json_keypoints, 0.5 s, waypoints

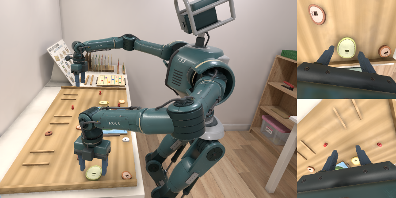R 607 -272 133, 0 0 -100, -34 -94 0, 52. L 474 325 37, 0 0 -100, -95 31 0, 69. Base. Camera 404 874 574, -17 -89 -42, -99 14 9
{"right": {"points": [606.4, -272.1, 253.0, 618.8, -237.8, 133.1, 594.5, -305.9, 132.9]}, "left": {"points": [474.3, 325.0, 156.9, 431.8, 338.7, 36.9, 516.7, 310.9, 36.9]}, "base": [0.0, 0.0, 0.000]}

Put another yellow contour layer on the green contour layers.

{"right": {"points": [607.1, -271.2, 253.3, 619.6, -237.0, 133.4, 595.3, -305.1, 133.2]}, "left": {"points": [474.3, 323.4, 142.0, 432.5, 339.1, 22.0, 516.3, 308.3, 22.0]}, "base": [0.0, 0.1, 0.000]}
